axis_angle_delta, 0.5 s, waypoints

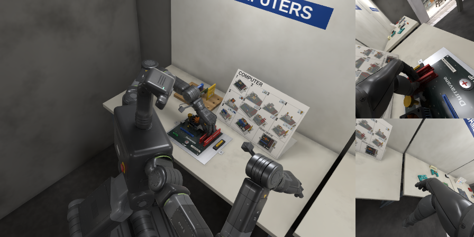R 338 -445 334, 0 0 -100, 100 0 0, 96, tips 15 -12 123, 21 106 124, 4 106 125, -13 107 122, -28 104 102. L 395 107 48, 7 -13 -99, -43 89 -15, 0, tips 15 -40 123, 24 -54 125, 7 -55 125, -10 -43 56, -22 -42 51. Base. Camera -128 -767 1110, 27 67 -69, 93 -37 1

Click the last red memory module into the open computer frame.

right position: 0.1 0.0 0.0; rotation: -0.69 0.72 -0.01 0.1
left position: -0.2 0.2 -2.2; rotation: 0.56 0.83 0.03 1.5; thumb: 0.7 -4.4 -3.0; index: -0.6 2.5 -1.4; middle: -0.3 2.3 -1.4; ring: 0.0 0.1 0.0; little: 0.1 0.0 0.0
base: 0.0 0.0 0.0
